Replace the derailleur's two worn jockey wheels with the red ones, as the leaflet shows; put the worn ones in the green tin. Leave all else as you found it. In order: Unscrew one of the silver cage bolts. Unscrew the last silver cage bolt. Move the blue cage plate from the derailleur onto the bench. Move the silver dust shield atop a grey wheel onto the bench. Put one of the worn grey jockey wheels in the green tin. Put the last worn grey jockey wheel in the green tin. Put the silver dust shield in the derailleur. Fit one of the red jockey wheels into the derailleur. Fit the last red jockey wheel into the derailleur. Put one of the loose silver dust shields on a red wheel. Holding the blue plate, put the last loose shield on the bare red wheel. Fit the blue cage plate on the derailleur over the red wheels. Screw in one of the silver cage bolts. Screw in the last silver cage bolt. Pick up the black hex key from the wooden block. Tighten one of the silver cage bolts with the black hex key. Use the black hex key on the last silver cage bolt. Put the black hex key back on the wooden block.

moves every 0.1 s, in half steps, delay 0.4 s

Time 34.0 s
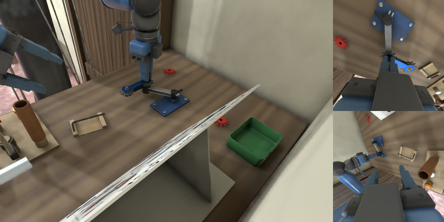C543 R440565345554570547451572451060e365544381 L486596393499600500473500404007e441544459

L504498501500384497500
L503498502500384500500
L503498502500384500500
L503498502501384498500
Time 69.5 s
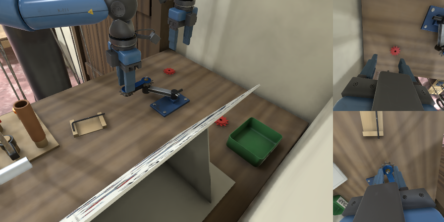C543 R473596380500600500458500591030e393540380 L514588436500600500427500432062e438544455

hold
hold
R498500503502450501500
R498500503502400501500
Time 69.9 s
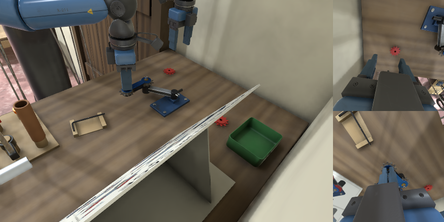C543 R473596380500600500477500597007e393540380 L514588435500600500427500432062e438544455

R498500503502384501500
R498500503502382501500
R498500503502382501500
R498500503502382501500
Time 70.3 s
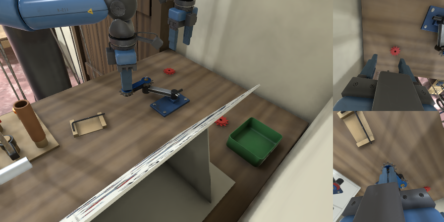C543 R473596380500600500453500588007e393540380 L514588435500600500427500432062e438544455

R498500503502382501500
R498500503502382501500
R498500503502382501500
R499500504500382500500
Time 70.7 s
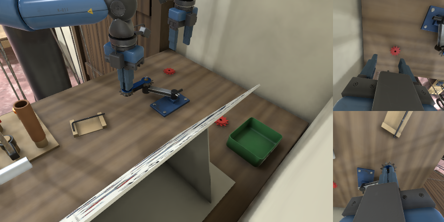C543 R473596380500600500402500520007e393540380 L514588435500600500427500432062e438544455

R499500504500380500500
R499502504502380501500
R499502504502382501500
R499502504502382501500
